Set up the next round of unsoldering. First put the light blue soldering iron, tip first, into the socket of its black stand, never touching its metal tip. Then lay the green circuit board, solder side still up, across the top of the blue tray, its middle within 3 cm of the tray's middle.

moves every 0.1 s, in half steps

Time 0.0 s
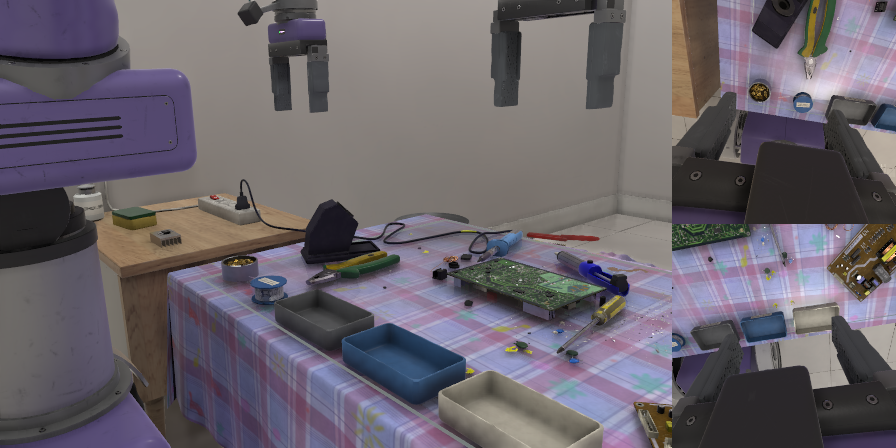C514 R555511398500600500558500418094e501403379 L488515487500600500558500419094e441399478

hold
R500506500 L500506500
R500516500e500516500 L500516500e500516500
R500528500e498528499 L500526500e498528499
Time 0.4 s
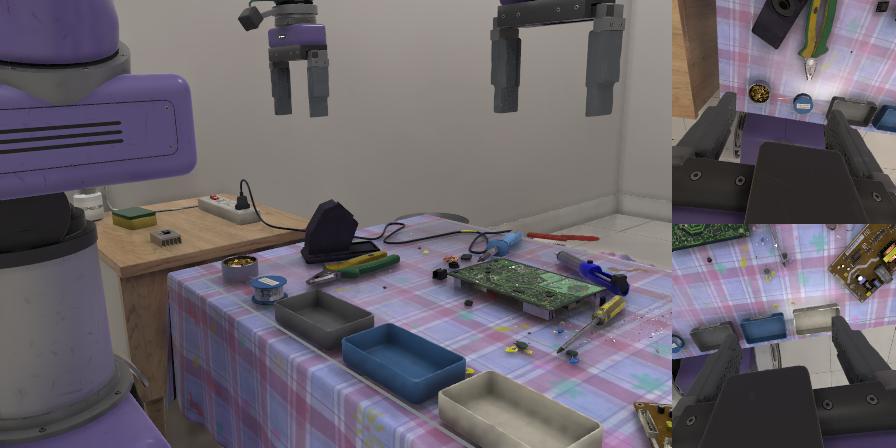C514 R555514398500600500558500418094e501404379 L488518487500600500558500419094e441401478

R500526500e498528499 L500526500e496528499
R500512500e498514499 L500514500e498516499
hold
hold
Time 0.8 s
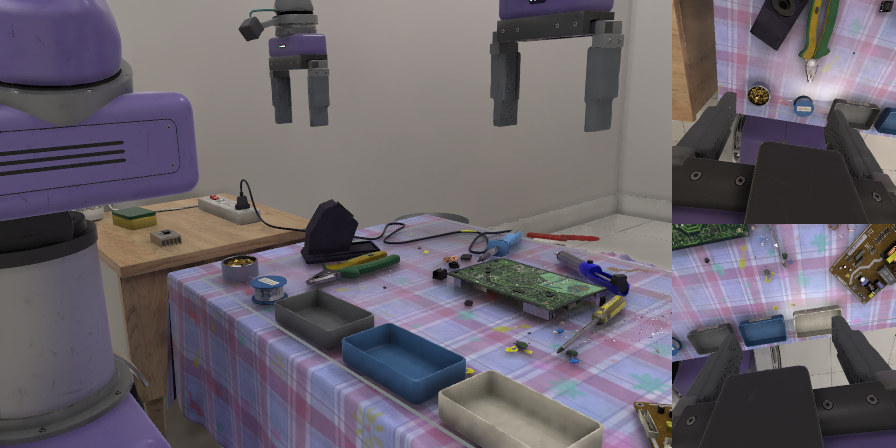C514 R555516398500600500558500418094e501408379 L488520487500600500558500419094e440404478

hold
R500502500
R500502500500500500462
R503508513502498499500
R505516533505496495500
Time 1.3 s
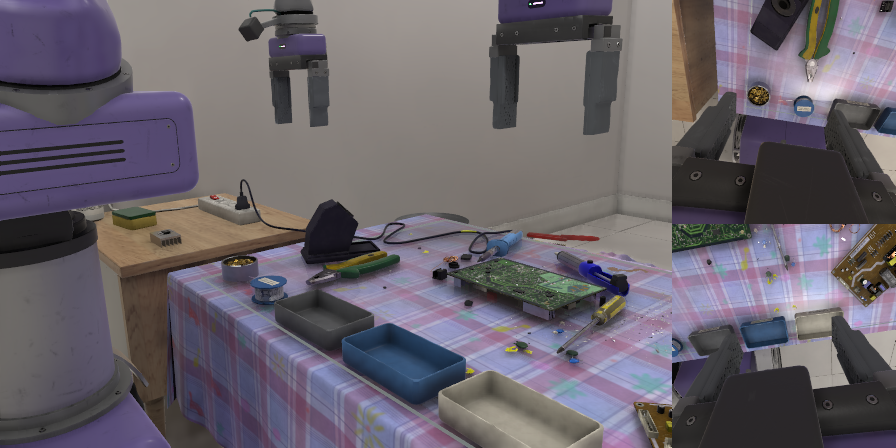C514 R555517399500600501558500419094e502409379 L488520487500600500558500419094e440404478

R512528561508494492500
R515540587512490487500
R518546600514488485500
R517546602516488486500
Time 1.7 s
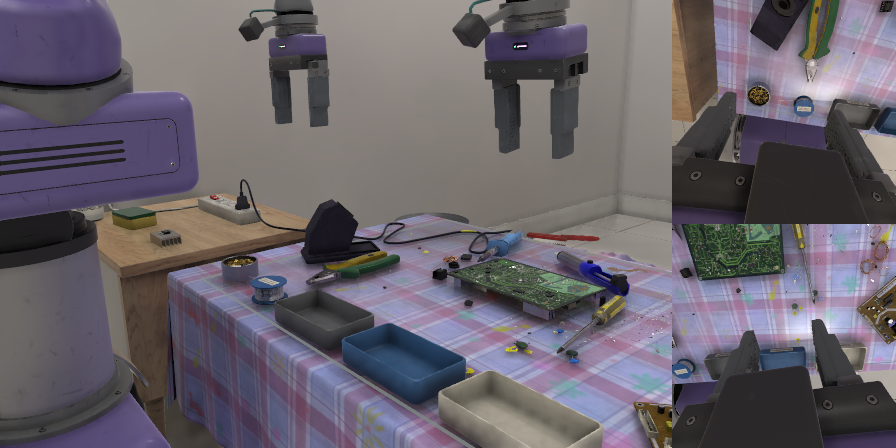C514 R558525416508599509564502423056e506414386 L488520487500600500558500419094e440404478

R517546604517488484500
R517546604515490483500
R516546606514490485500
R519546605516488486500
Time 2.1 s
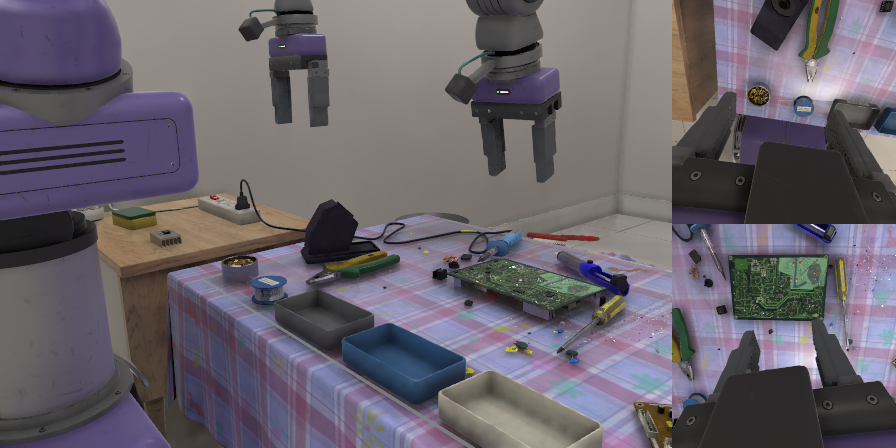C514 R561535439518596521570503429056e511423396 L488520487500600500558500419094e440404478

R519546603517488484500
R517546604517488484500
R517546604517488484500 L500500500
R517548602515488483500
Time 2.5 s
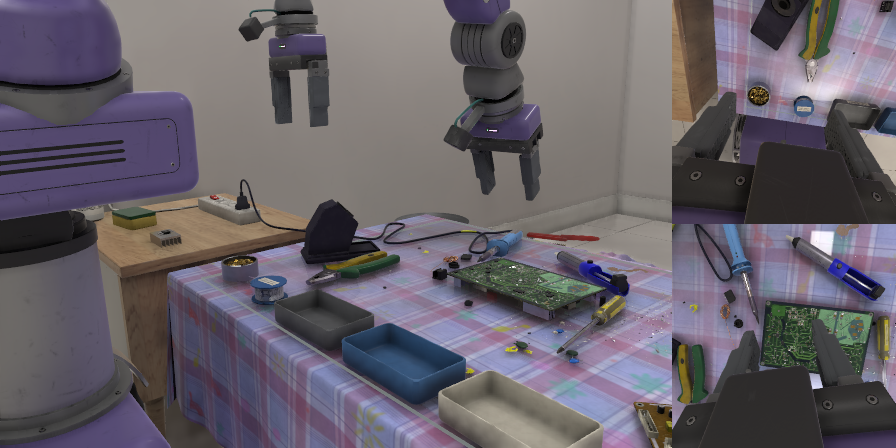C514 R565547464526589536578503437056e514437406 L488520487500600500558500419094e440404478

R517548602514490485500
R515550602514490485500
R515552595514490485500
R515552587514490487500
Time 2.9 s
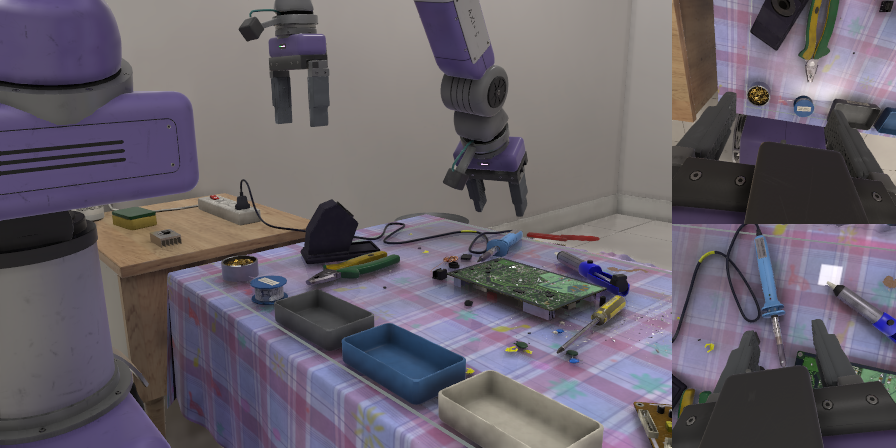C514 R568558486531582548582501443056e515455416 L488520487500600500558500419094e440404478

R512540568509494490500
R509528544506496493500
R504512524
hold
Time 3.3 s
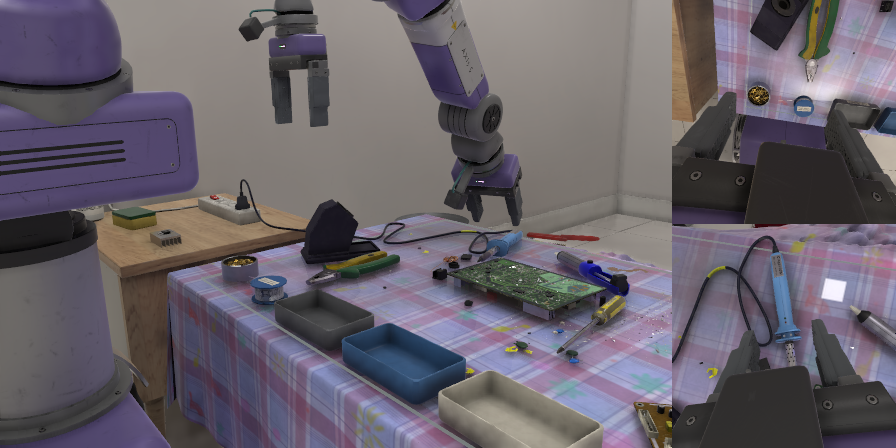C514 R570563494533579551584500446056e513468421 L488520487500600500558500419094e440404478

hold
hold
R504510501500500500496
R505522504
R505534505498500501500
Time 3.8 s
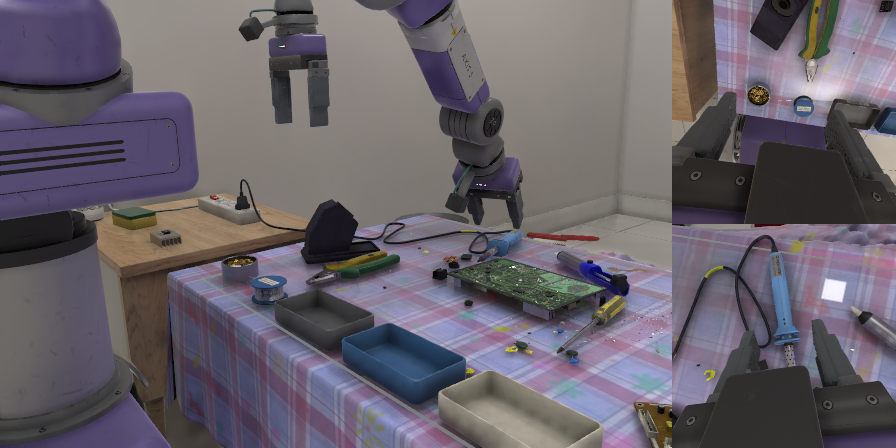C514 R570565495533579552584500446056e513471421 L488520487500600500558500419094e440404478

R504540507
R504542507498502501500
R505540505498502501500
R505528505
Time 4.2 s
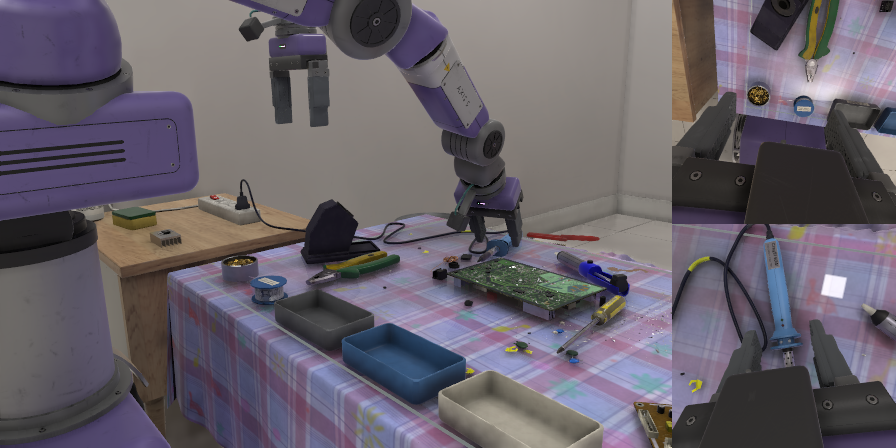C514 R571574496532581550584500445052e509485423 L488520487500600500558500419094e440404478

R503518503
hold
hold
hold
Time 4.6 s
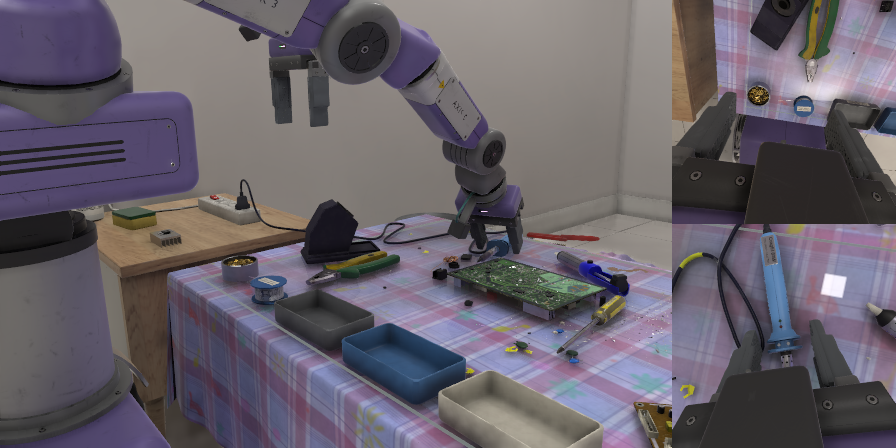C514 R572576497532581550584500445052e506489424 L488520487500600500558500419094e440404478

R500500500500500500472
hold
hold
hold
hold
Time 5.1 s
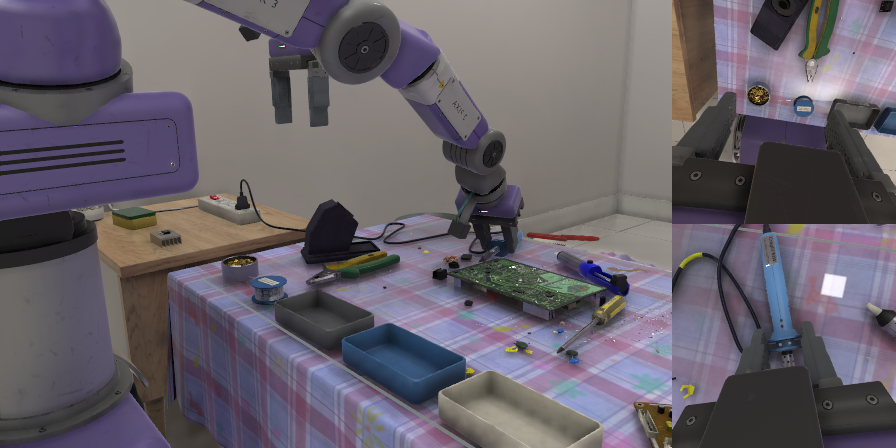C514 R572576497532581550584500445035e506489424 L488520487500600500558500419094e440404478

hold
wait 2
R496488499 L510498509501500496460
R493474496501502498500 L521494520500502492460
R488454490504504495500 L538490535499502487460
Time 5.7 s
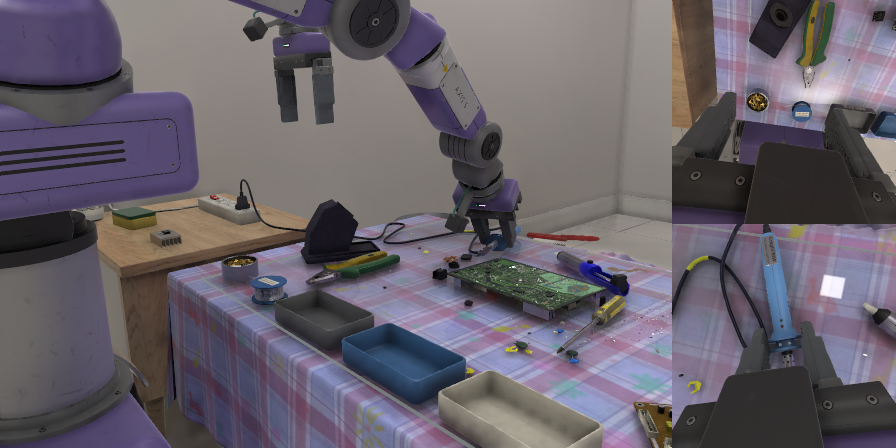C514 R570573496534580550583499444035e509483423 L492519490504600500557498418093e440405479

R478444488508504494500 L549488547501504482500
R466438488513508491500 L555490549502504480464
R451440490516512486500 L559490543502504480500
R444442491520516481500 L562494532502504480500
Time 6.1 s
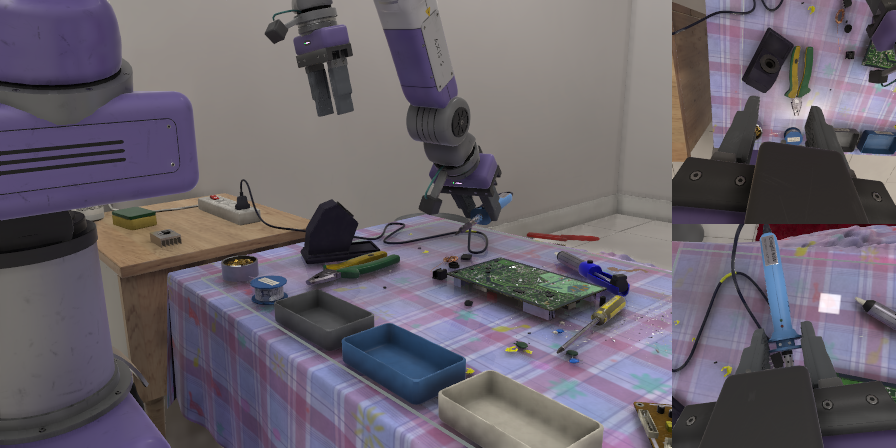C514 R562559494545570555579498438035e509459427 L504517500519598501554490416050e440408485

R443444488520518479500 L564496518502504480500
R439446487520518479500 L568500502501502482500
R435450486522516479500 L572504489501502482500
R430456485523516477500 L572508481500502484500
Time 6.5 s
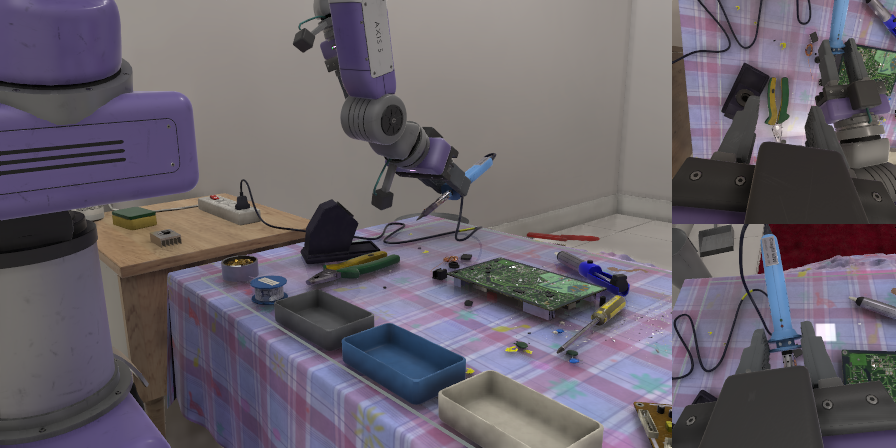C514 R549547490562553558570498428035e500446435 L519517500532595501550484415050e444412487

R426458484521516477500 L573510475500504484500
R424462483520516479500 L572510474502504484500
R430466483520516481500 L565508476502502484500
R446476485514512485500 L549506480501502488500
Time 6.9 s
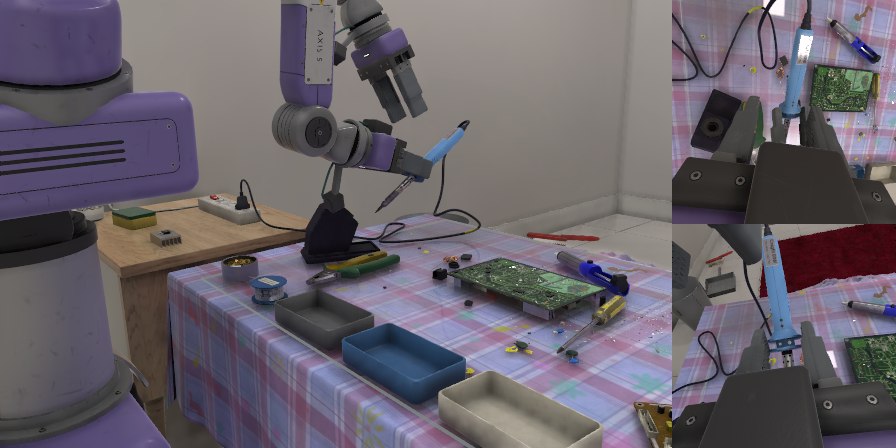C514 R533539486575534557560499420035e492445442 L534520494542591501546479414050e451419484

R465484492509506490500 L530504490500502492500
R482494497505502495500 L516502496
R493500502
L500500500
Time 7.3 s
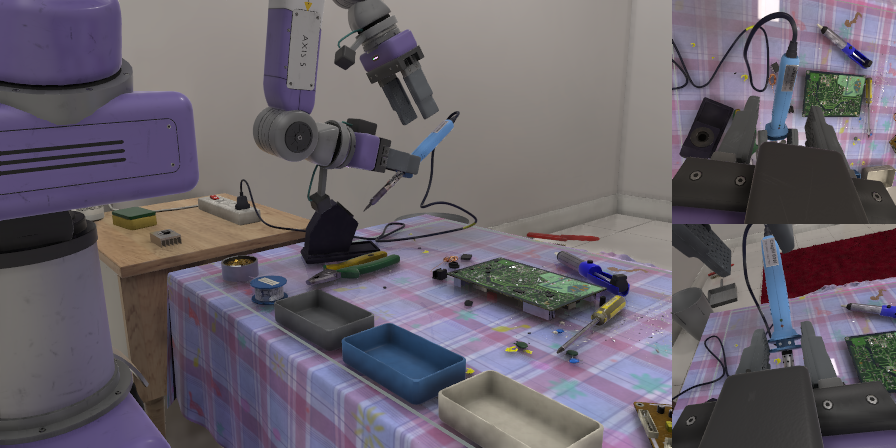C514 R530537485577529556559500419035e490446444 L537520493544590501545478414050e453421484

hold
hold
R500500500
hold
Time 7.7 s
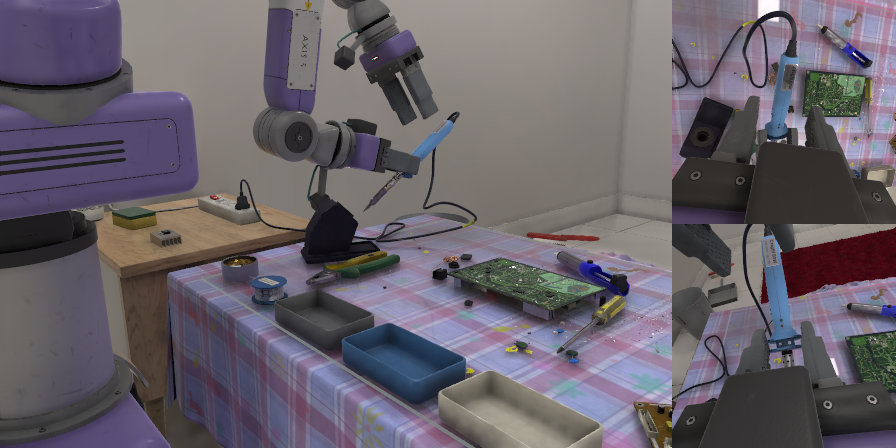C514 R530537485577530556559500419035e490446444 L537520493544590501545478414050e453421484

hold
hold
hold
hold
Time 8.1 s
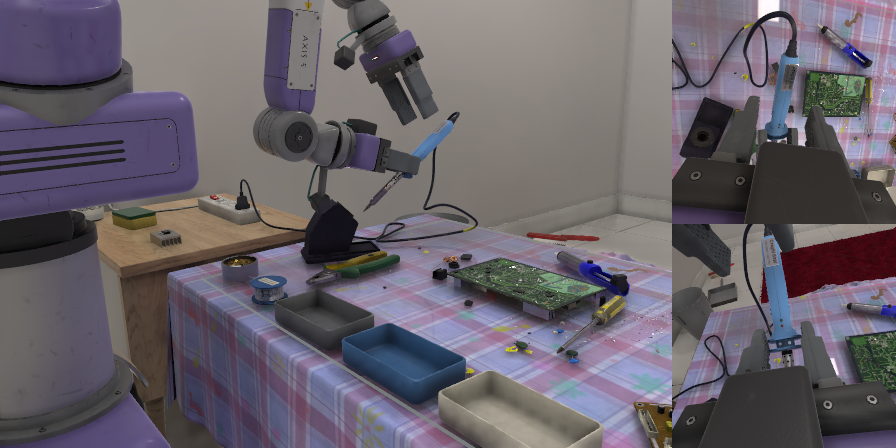C514 R530537485577530556559500419035e491446444 L537520493544590501545478414050e453421484

hold
hold
L504510499500500500491
L510522501
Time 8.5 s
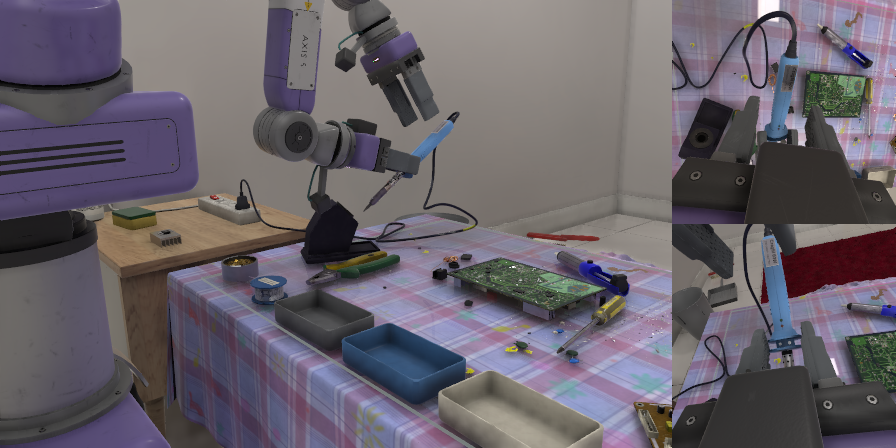C514 R530537485577530556559500419035e491446444 L537521493544590501545478414050e453421484

L518536501499498502500
L522544502
L522546502500498500500
R500500500501500498500 L518542501498498499500
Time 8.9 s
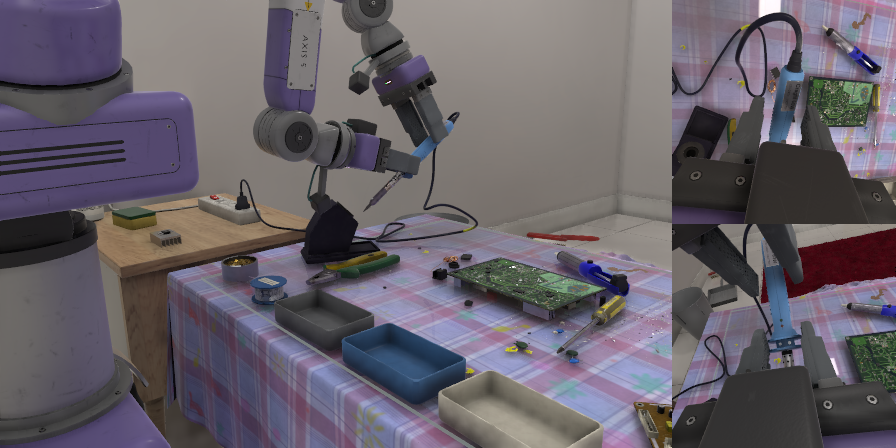C514 R530537485577530556559500419035e490446444 L542531494544590501547478414041e458430484

L515530500
L508518500
L504508499
hold
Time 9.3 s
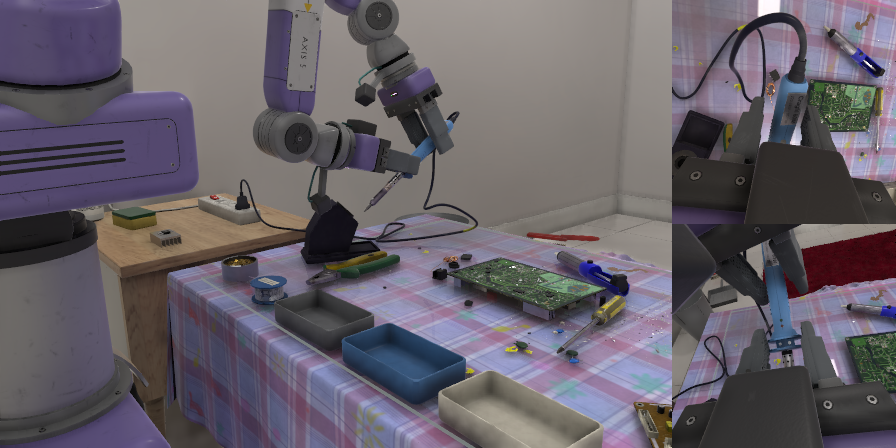C514 R530537485577529556559500419035e490446444 L544534494544590500547478415041e460435484

hold
L498500499500500500460
hold
hold
hold
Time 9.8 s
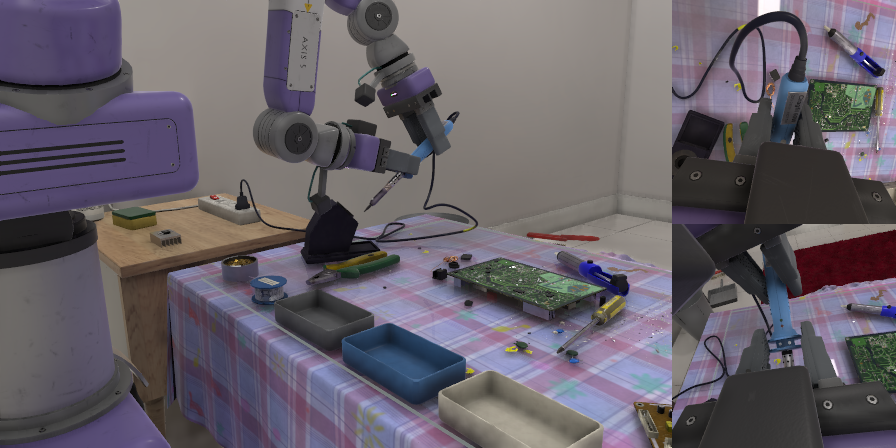C514 R530537485577529556559500419035e490446444 L544534494544590500547478415026e460434484

hold
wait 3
R500500500500500500525
hold
hold
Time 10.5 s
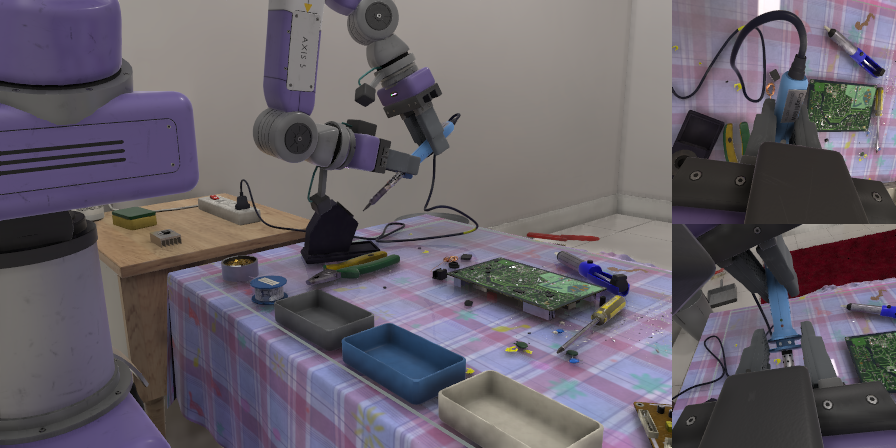C514 R530537485577529556559500419035e490446444 L544534494544590500547478415019e460434484

hold
hold
hold
R488494492500500500506
